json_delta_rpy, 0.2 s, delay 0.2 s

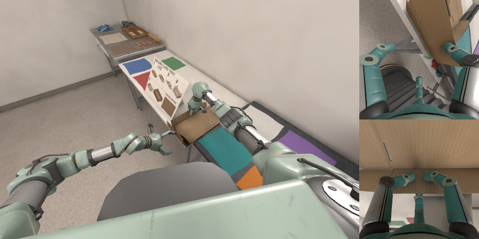R 661 -208 840, 16 7 -98, 6 99 9, 23, tips 0 -20 146, 17 10 147, -17 10 146. L 435 -4 871, 31 -63 -71, 32 -64 70, 109, tips 0 63 147, 54 -31 147, -54 -31 147. Base. Head -10 52. Camera 101 -13 1501, 60 -11 -79, -17 -98 0

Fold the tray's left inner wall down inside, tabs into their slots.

{"right": {"grip": 0.07, "thumb": {"thumb_x": 0.0, "thumb_y": 2.6, "thumb_z": 0.5}, "index": {"index_x": -2.5, "index_y": -2.2, "index_z": -0.4}, "middle": {"middle_x": 1.2, "middle_y": -0.4, "middle_z": 0.0}}}
